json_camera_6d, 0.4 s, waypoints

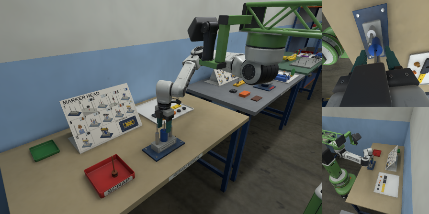R 17 111 1004, 0 89 45, -68 -33 65, 54. Base. Camera 1484, 0 -89 -45
{"arm": {"position": [0.017, 0.111, 1.004], "rotation": [-0.732, 0.307, -0.608, -0.681, -0.334, 0.652], "gripper": 0.054}, "base": [0.000, 0.000, 0.000]}

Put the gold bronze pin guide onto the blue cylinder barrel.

{"arm": {"position": [0.017, 0.050, 0.980], "rotation": [-0.732, 0.308, -0.607, -0.681, -0.333, 0.652], "gripper": 0.054}, "base": [0.000, 0.000, 0.000]}
